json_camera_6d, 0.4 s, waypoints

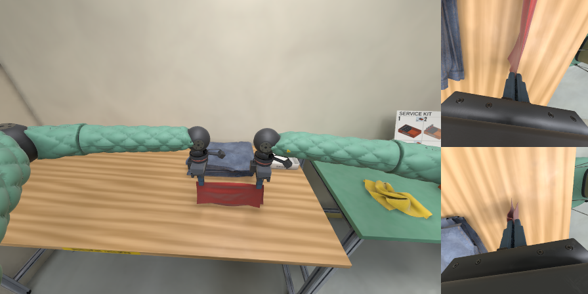R 156 154 679, 0 84 55, -9 55 -83, 3. L -79 145 698, 0 83 55, -9 55 -83, 2. Base. Head 3 33. Camera 1455, 0 -83 -55
{"right": {"position": [0.156, 0.154, 0.679], "rotation": [0.996, 0.050, -0.073, -0.088, 0.547, -0.832], "gripper": 0.003}, "left": {"position": [-0.079, 0.145, 0.698], "rotation": [0.996, 0.046, -0.074, -0.087, 0.549, -0.831], "gripper": 0.002}, "base": [0.000, 0.000, 0.000], "head": [0.052, 0.574]}

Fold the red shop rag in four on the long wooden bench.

{"right": {"position": [0.159, 0.110, 0.714], "rotation": [0.998, 0.038, -0.055, -0.067, 0.547, -0.834], "gripper": 0.003}, "left": {"position": [-0.078, 0.103, 0.729], "rotation": [0.998, 0.035, -0.046, -0.058, 0.547, -0.835], "gripper": 0.003}, "base": [0.000, 0.000, 0.000], "head": [0.051, 0.574]}
